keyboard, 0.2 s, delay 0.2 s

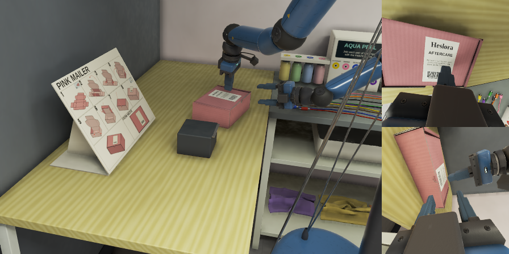R 287 510 1383, -85 17 50, -15 -98 8, 50. L 166 507 1444, 1 97 23, 45 -21 87, 0. Base. Camera 617, 1 43 90, 100 -3 0

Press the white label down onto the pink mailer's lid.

L> d2 f13
